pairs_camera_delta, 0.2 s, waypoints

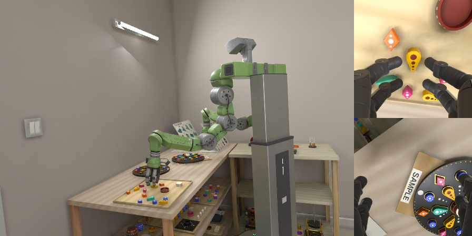R 252 212 1987, 7 99 7, -80 10 -60, 126, tips 18 -74 147, 18 74 147, -18 74 147, -18 -74 147. L -139 363 1397, -10 99 11, -22 9 -97, 31, tips 18 24 147, 18 -24 147, -18 -23 146, -18 23 146. Base. Camera 497, -7 -99 -7

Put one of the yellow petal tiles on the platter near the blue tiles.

R: position x=+0 y=+0 z=+0 rotation rx=+0.0 ry=+0.0 rz=+0.1 | L: position x=+0 y=+5 z=+0 grip=-7 thumb thumb_x=+0 thumb_y=-4 thumb_z=+0 index index_x=+0 index_y=+5 index_z=-1 middle middle_x=+0 middle_y=+3 middle_z=+0 ring ring_x=+0 ring_y=-3 ring_z=+0 | base forward=+0 left=+0 turn_left=+0.0
